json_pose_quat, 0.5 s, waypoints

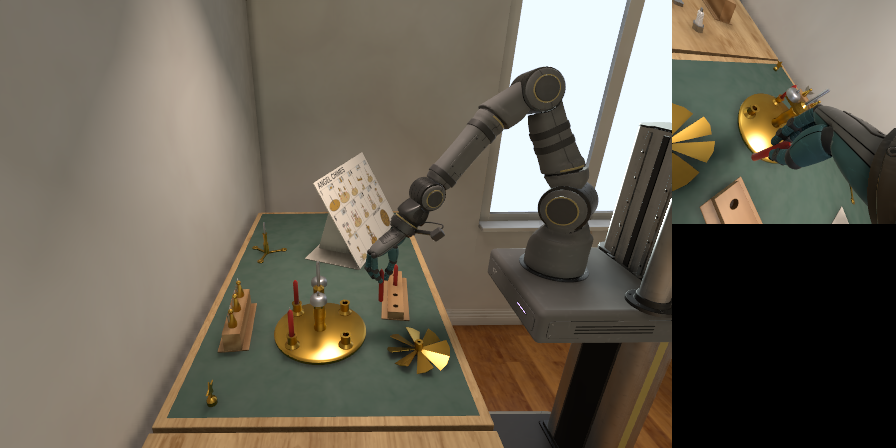R 479 47 939, 0 0 -100, 96 28 0, 4, tips 13 30 105, 21 46 105, 5 48 106. Base. Camera 574 823 1414, 1 -92 -40, -100 -1 -1
{"arm": {"position": [0.479, 0.047, 0.939], "rotation": [0.001, 0.600, 0.800, -0.001], "gripper": 0.004, "thumb": [0.013, 0.030, 0.105], "index": [0.021, 0.046, 0.105], "middle": [0.005, 0.048, 0.106]}, "base": [0.000, 0.000, 0.000]}

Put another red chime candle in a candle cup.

{"arm": {"position": [0.557, 0.125, 0.947], "rotation": [0.001, 0.517, 0.856, 0.001], "gripper": 0.000, "thumb": [0.014, 0.041, 0.101], "index": [0.020, 0.043, 0.104], "middle": [0.005, 0.042, 0.103]}}
